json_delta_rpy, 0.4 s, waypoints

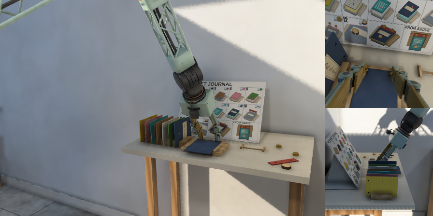R 997 -300 59, 58 0 -81, 0 -100 1, 69. Base. Camera -139 -732 423, 85 50 -19, 50 -87 -4

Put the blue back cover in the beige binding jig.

{"arm": {"position": {"x": 0.6, "y": 0.1, "z": -2.3}, "rotation": {"roll": 0.4, "pitch": 0.6, "yaw": 0.5}, "grip": 0.50}, "base": {"forward": -0.1, "left": 0.0, "turn_left": 0.0}}
